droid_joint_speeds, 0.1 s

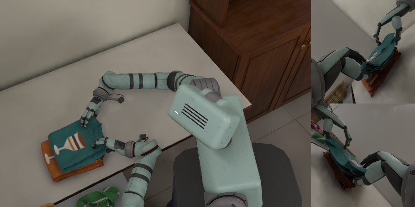R joints 20 49 4 95 140 -64 -55, 536 -281 68, 37 61 -70, 36 60 71, 43, tips 13 10 105, 18 67 106, 3 65 105. L joints 79 5 -85 97 20 -120 136, 483 -166 67, 69 -15 -70, -69 14 -71, 32, tips 13 -19 104, 18 -63 105, 4 -65 105. Torso joints 148. Base. Camera 329 569 1331, -5 -60 -80, -100 7 1

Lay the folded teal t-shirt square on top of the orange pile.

[-0.01, 0.03, -0.02, 0.01, 0.03, 0.03, -0.02, 0.54, 0.000, 0.010, 0.000, 0.000, -0.012, 0.000, 0.000, 0.000, 0.000, -0.01, 0.00, 0.00, 0.02, 0.00, -0.02, 0.00, 0.56, 0.000, 0.000, 0.000, 0.000, 0.000, 0.000, 0.000, 0.012, 0.000, 0.002, 0.000, 0.000, 0.00]
